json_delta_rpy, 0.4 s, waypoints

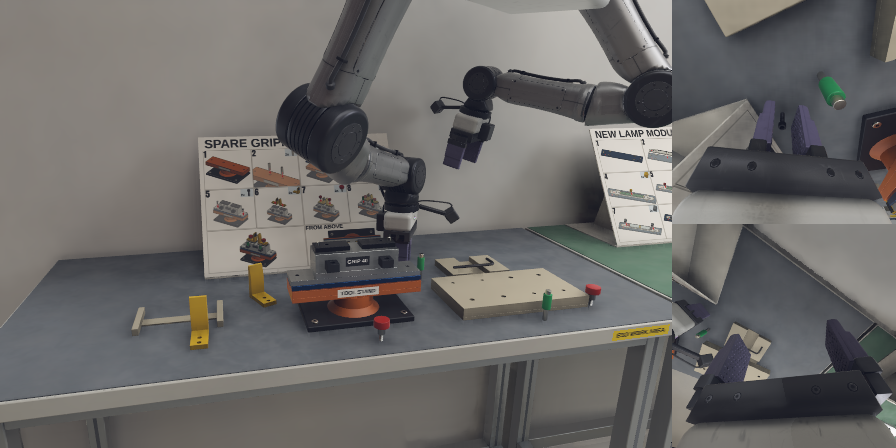R 189 -233 209, 23 0 -97, 0 -100 0, 94. L 215 3 32, 0 0 -100, -31 95 0, 24. Base. Camera -242 880 392, 55 -78 -28, -82 -58 0

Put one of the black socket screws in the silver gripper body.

{"left": {"position": {"x": -0.1, "y": 0.0, "z": 0.1}, "rotation": {"roll": -0.1, "pitch": 0.0, "yaw": 0.1}, "grip": 0.00}}
